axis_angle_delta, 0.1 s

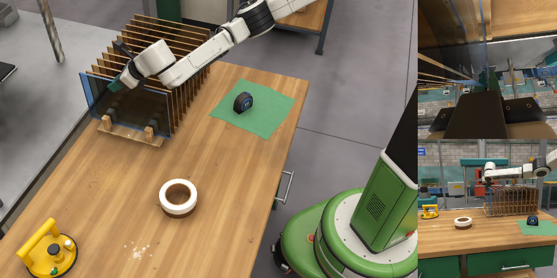R 476 778 219, 51 52 -68, -75 66 -5, 10. Camera -563 939 1105, 60 -28 -75, -42 -91 0

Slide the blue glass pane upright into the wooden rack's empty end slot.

position: -0.1 -0.2 -1.2; rotation: -0.81 0.58 -0.07 0.4; gripper: 0.1
